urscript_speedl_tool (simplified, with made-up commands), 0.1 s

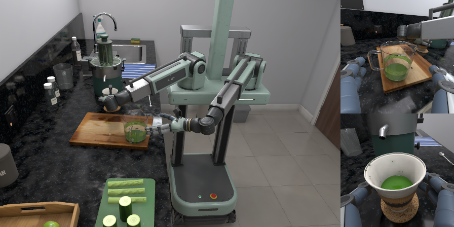R -317 719 1327, -21 34 92, 97 0 22, 87, tips 0 -54 146, 12 51 147, -12 49 147. L -36 653 977, -90 23 38, 39 0 92, 126, tips 0 74 146, 12 -72 147, -12 -72 147. Camera 797, 2 52 85, 100 -5 0

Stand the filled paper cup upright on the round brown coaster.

right: speedl(in_tool([0.015, 0.000, -0.025, 0.00, 0.00, 0.00]), a=5)
right: rq_move(11)
right: set_thumb([0.000, 0.000, 0.000])
right: set_index([0.000, 0.013, 0.002])
right: set_middle([0.000, 0.020, -0.002])
left: speedl(in_tool([0.024, 0.001, -0.063, 0.00, 0.00, 0.00]), a=5)
left: rq_move(0)
left: set_thumb([0.000, 0.000, 0.000])
left: set_index([0.000, 0.000, 0.000])
left: set_middle([0.000, 0.000, 0.000])
